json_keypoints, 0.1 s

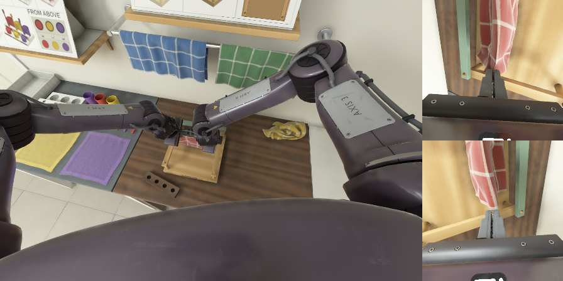R 496 -69 917, 40 -15 -90, 85 -31 43, 2. L 547 74 918, 40 -15 -90, -85 30 -43, 2. Base. Head -8 60. Camera 123 -8 1581, 49 -7 -87, -14 -99 0
{"right": {"points": [447.3, -51.4, 1025.1, 486.7, -65.7, 912.2, 505.1, -72.4, 921.5]}, "left": {"points": [498.7, 91.5, 1025.9, 538.0, 77.3, 912.9, 556.5, 70.7, 922.3]}, "base": [0.0, 0.0, 0.000], "head": [-0.138, 1.049]}

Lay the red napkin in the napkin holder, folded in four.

{"right": {"points": [435.2, -47.1, 1015.8, 475.7, -62.0, 903.2, 494.9, -69.0, 913.4]}, "left": {"points": [486.4, 95.2, 1016.0, 527.3, 80.8, 903.5, 546.6, 73.8, 913.7]}, "base": [0.0, 0.1, 0.000]}
